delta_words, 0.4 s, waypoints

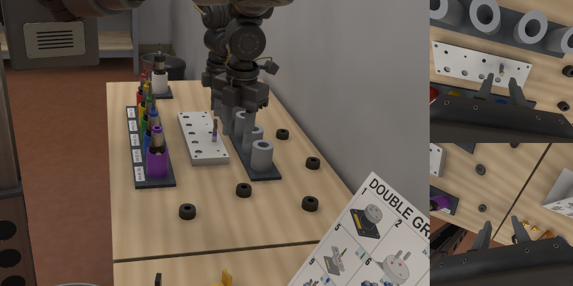R 74 477 939, 0 100 0, 80 0 -61, 43. L 37 603 1338, 0 100 0, 21 0 -98, 34. Base. Camera 738, 3 47 88, 100 -6 0

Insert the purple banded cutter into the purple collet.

R right 0 L right 1 down 41 near 1 B500500500
